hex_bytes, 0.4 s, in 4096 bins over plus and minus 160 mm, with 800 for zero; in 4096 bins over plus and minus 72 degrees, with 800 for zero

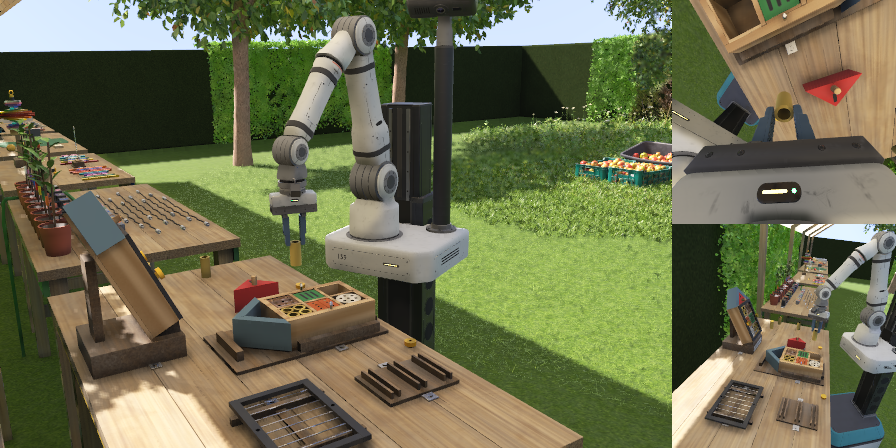R -113 427 1510, 1 100 1, -97 1 -24, 26. Base. Camera 594, -1 25 97, 100 2 0

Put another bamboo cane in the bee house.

C0A5BD7C07F68027D4FFF800800800
